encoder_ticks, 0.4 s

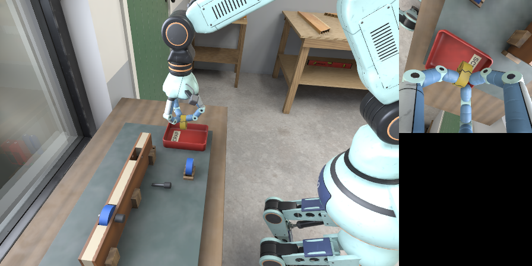R joints -9 20 89 -2 60 0, 500 80 99, 0 0 -100, 98 18 0, 17, tips 0 -20 132, 12 8 131, -12 8 131. Torso joints 145. Base. Camera 298 625 508, 20 -76 -62, -96 -28 4
1944,2273,3061,2026,2731,2044,17,0,-20,132,12,8,131,-12,8,131,145,0,0,2048

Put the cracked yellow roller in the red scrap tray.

1956,2273,3082,2025,2711,2034,2,0,-13,128,11,1,129,-10,1,128,145,0,0,2048
